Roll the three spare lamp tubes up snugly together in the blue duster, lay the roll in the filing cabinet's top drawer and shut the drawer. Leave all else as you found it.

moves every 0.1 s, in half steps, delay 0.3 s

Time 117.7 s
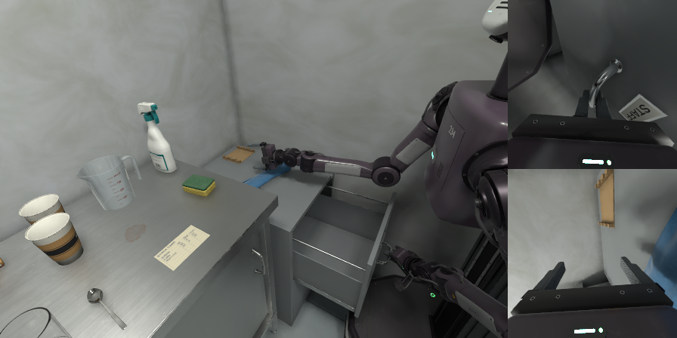C533 R481647508417523551516597483105e607637439 L611720412486558581443429541012e612638294

R527510475474496474496
R523510477475498473500
R520510480474502471500
R517510483475504473500
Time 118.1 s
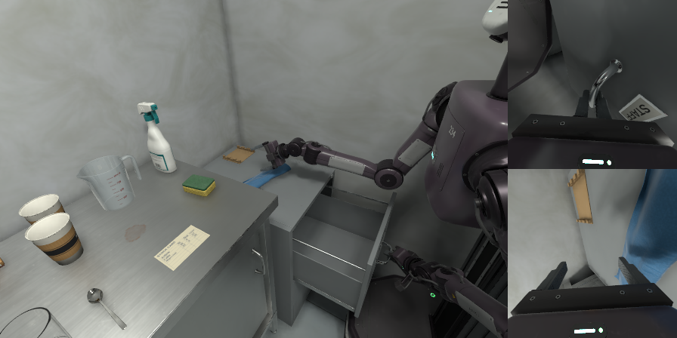C533 R487649502422548540535587465097e608638437 L611720412486558581443429541012e612638294

R515512486476506471500
R513514489478508469500
R509512491479508470500
R509514491479510470500
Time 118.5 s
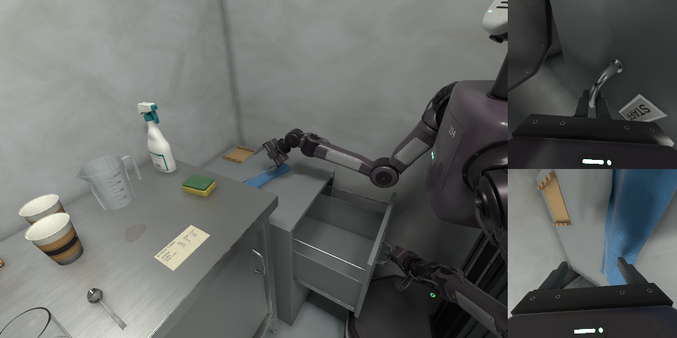C533 R491652497434570529551569449093e604636438 L611720412486557581443429541012e612638294

R509512491480512469500
R509512494483514468500
R509510494485512470500
R507510493484512471500
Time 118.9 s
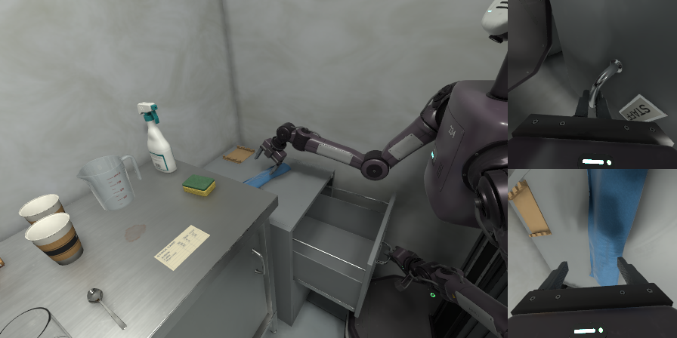C533 R493656495454587519561547436093e596629443 L611720412486557581443429541012e612638294

R505508493487510476500
R506504495493506485500
R505500496497502493500
hold
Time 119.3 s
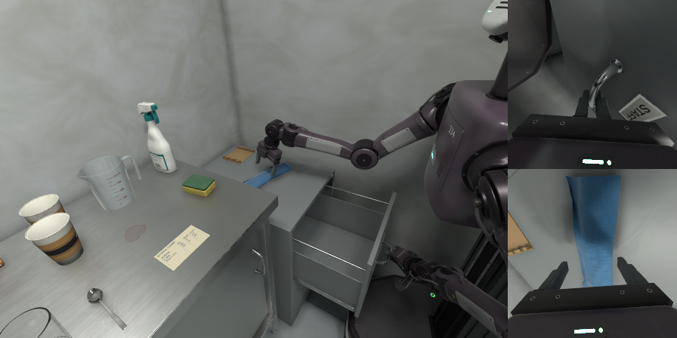C533 R495659494477597511562523425093e587620449 L611720412486557581443429540012e612638294

R501498498500500500500
hold
R501500498500500500500
R501510498496500495500
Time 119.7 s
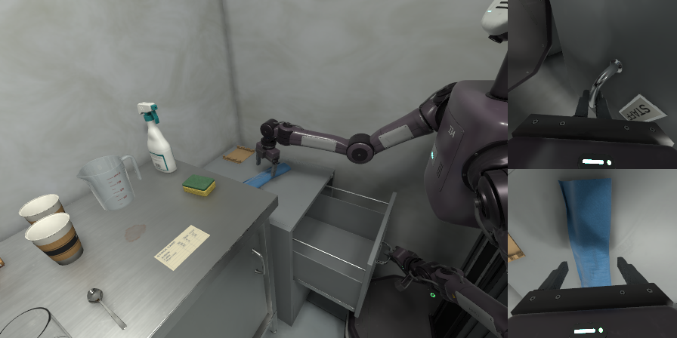C533 R495659494485599508561516423093e585616450 L611720412486557581443429540012e612638294

R501522498495500489500
R500536500495502487500
R501544498497502488500
R501534498499500492500
R502520497501500496496
